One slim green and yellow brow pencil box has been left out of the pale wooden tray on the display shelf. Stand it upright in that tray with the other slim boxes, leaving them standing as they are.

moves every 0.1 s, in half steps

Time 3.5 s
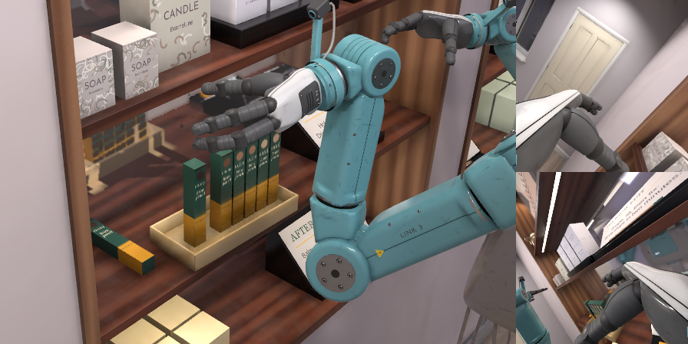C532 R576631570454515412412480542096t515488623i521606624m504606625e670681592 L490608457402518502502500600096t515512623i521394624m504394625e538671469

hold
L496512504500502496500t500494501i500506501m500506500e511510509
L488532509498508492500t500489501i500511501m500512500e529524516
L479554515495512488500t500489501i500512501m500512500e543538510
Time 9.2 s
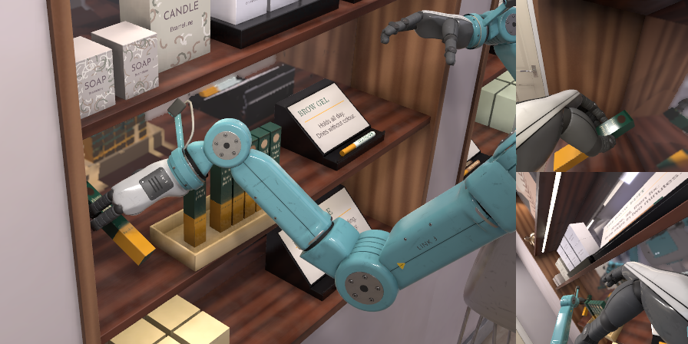C532 R576631570455515412412480542096t515488623i521606624m504606625e670681592 L449670496435565539553502585021t516472624i521437625m504436625e550680475

L534464496506480540500e532530470
L538468502506482540500e526526457
L542470504506484540500e519520451
L546472504504488542500e522520453
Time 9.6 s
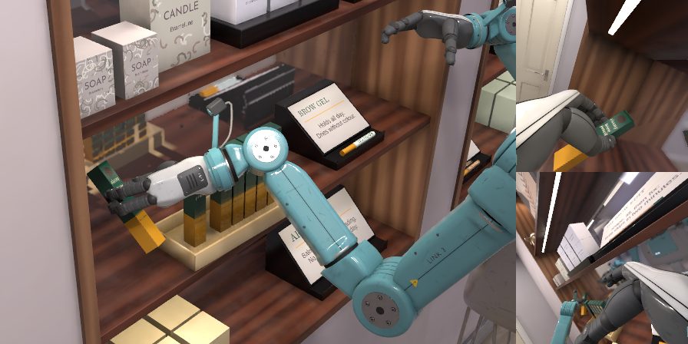C532 R576631570455515412412480542096t515488623i521606624m504606625e670681592 L457662495414540531539511592021t516472624i521437625m504436625e556686467

L548474503504490544500e524518455
L552478503506498544500e530518454
L552482499506504542500e537518450
L550490495510514538500
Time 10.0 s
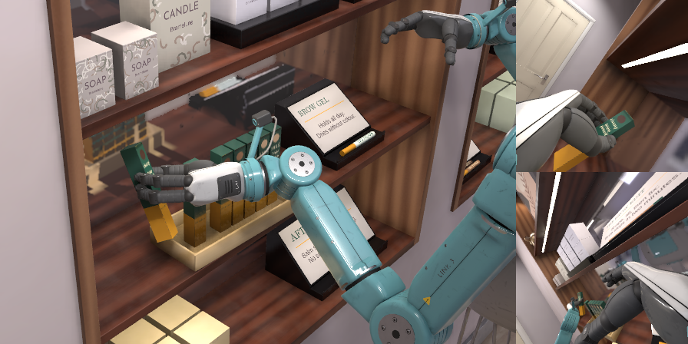C532 R576631570455515412412480542096t515488623i521606624m504606625e670681592 L468655495405510530532518593021t516472624i521437625m504436625e563690456

L546496494514524533500
L540504494517532525500
L532510494519536517500t500486497
L526514497521538511500
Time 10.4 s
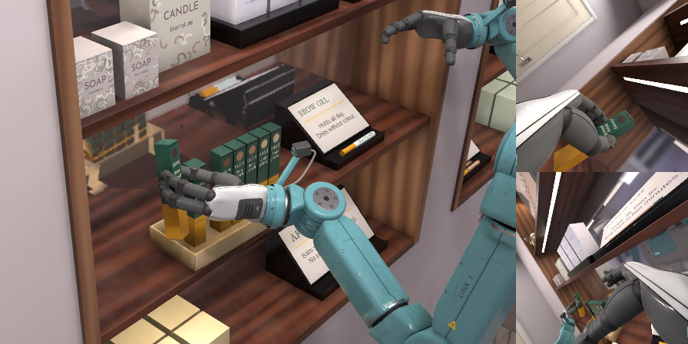C532 R576631570455515412412480542096t515488623i521606624m504606625e670681592 L477655495414487550548515586021t516472624i521437625m504436625e571691441

L522516499522538507500
L520520501522538505500
L518524503522536503500
L516524505518530503500
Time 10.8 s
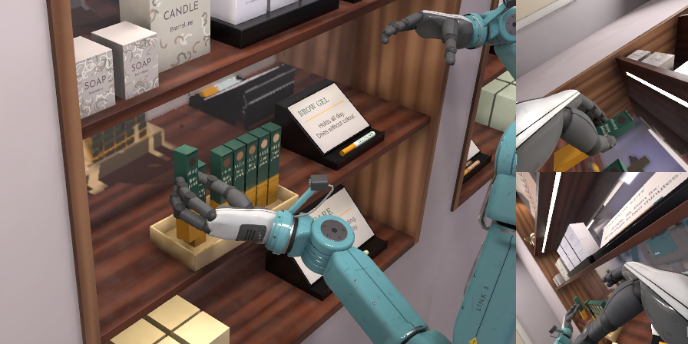C532 R576631570455515412412480542096t515488623i521606624m504606625e670681592 L482659496432474568570504571021t515473624i521437625m504436625e576689428

L516520507514520503500
L512514507510512503500
L508508508506506504500
L504504504
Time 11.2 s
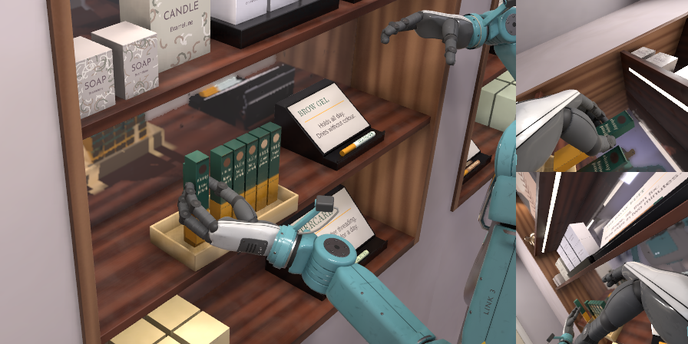C532 R576631570455515412412480542096t515488623i521606624m504606625e670681592 L485661498440467573577500563021t515473624i521437625m504436625e578689426

L502502500500502502500
L500502500
L500500500500500500500
hold
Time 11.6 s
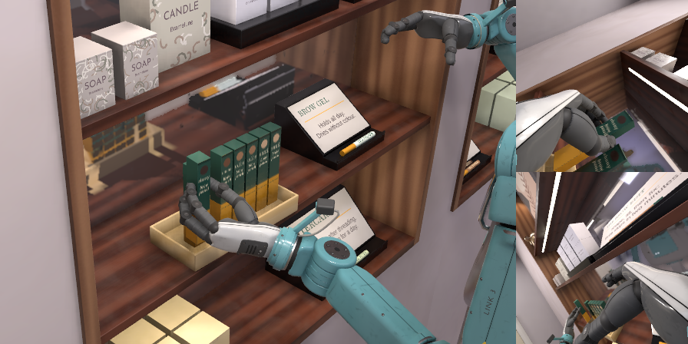C532 R576631570455515412412480542096t515488623i521606624m504606625e670681592 L486662498441466573578501563021t515473624i521437625m504436625e578689426

hold
hold
L498508502500494502500t501488497i500508498m500504499
L498518506500490504500t500490498i500507498
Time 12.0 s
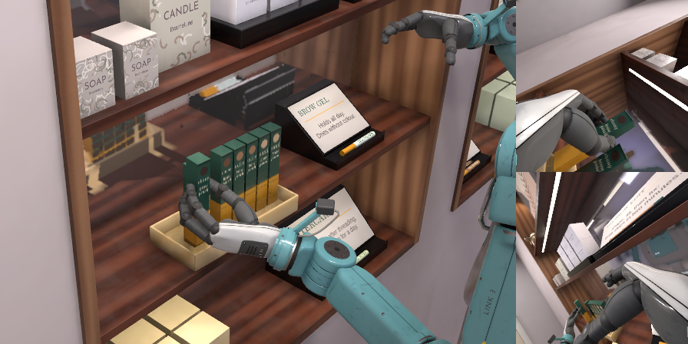C532 R576631570455515412412480542096t515488623i521606624m504606625e670681592 L485663498439466572576501565021t515473624i521437625m504436625e579689427

L496526508t500491498i500506498
L492528508t500492498m501504498
L490530509t500492498i500505498
L489528511t500493498i500505499m500503499
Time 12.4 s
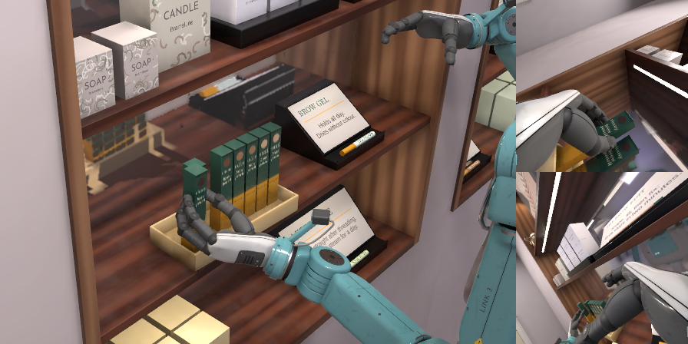C532 R576631570455515412412480542096t515488623i521606624m504606625e670681592 L484669500439465571575502566022t515474624i521437625m504436625e578691431

L489520513i500504499m500502499
L489514511
L492510506
L496506502t501493499
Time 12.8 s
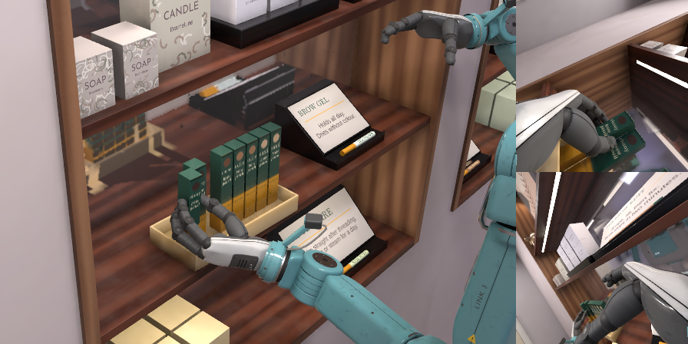C532 R576631570455515412412480542096t515488623i521606624m504606625e670681592 L482672502438465571575502566022t515473624i521437625m504436625e576691433

hold
L500502500
hold
hold
Lt500495499i500503499m500502500
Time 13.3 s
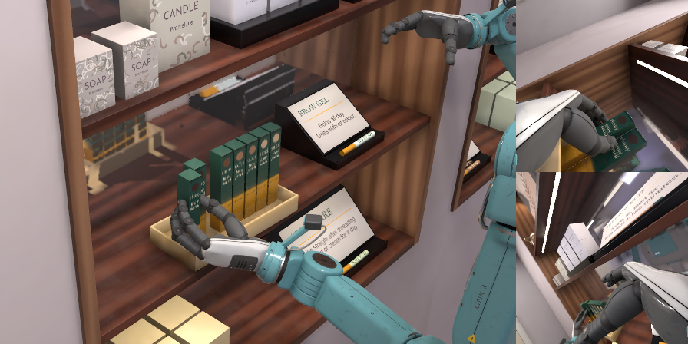C532 R576631570455515412412480542096t515488623i521606624m504606625e670681592 L482672502438465571575502566022t516474624i521437625m504436625e576691433

L500502500t500498500i500501500m500501500
Lt500501500i500499500m500499500
Lt500501500i500499500m500499500
L502500498t500502500i500498500m500498500
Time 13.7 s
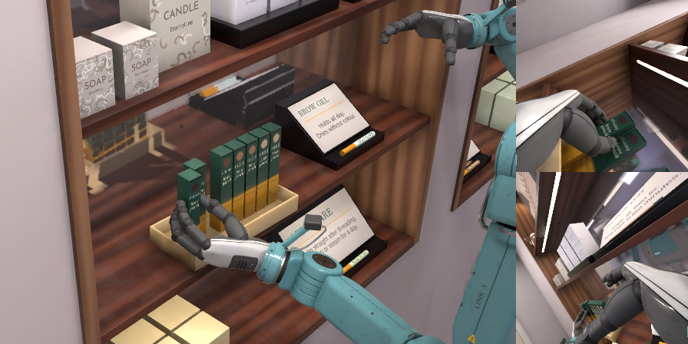C532 R576631570455515412412480542096t515488623i521606624m504606625e670681592 L482672502438465571575502566025t516475625i522435625m504434625e576691433

L506500496t500502500i500498500m500497500
L511496489t500505500i500493500m500494500
L519494483t500510500i500488500m500489500
L531492472t500514500i500484500m500485500
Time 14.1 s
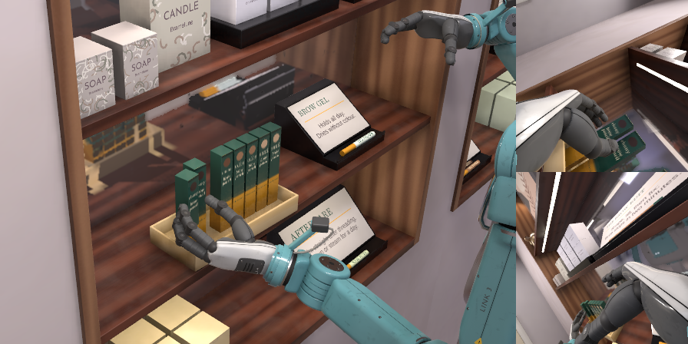C532 R576631570455515412412480542096t515488623i521606624m504606625e670681592 L485672499438465571575502566041t515482625i522426626m504426625e579691431

L540488462t500513500i500486500m500486500
L548486455e537484450
L550486455e537482450
L542488462e534482458
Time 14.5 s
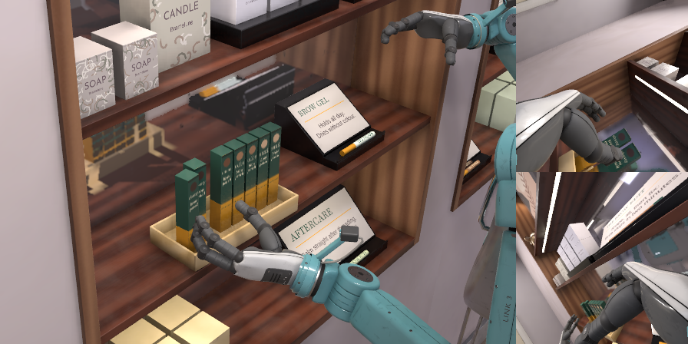C532 R576631570455515412412480542096t515488623i521606624m504606625e670681592 L495669489438466571575502566062t515492625i522415626m504415625e587688420

L532492470e526484469
L517496485e513490483
L506498496
hold
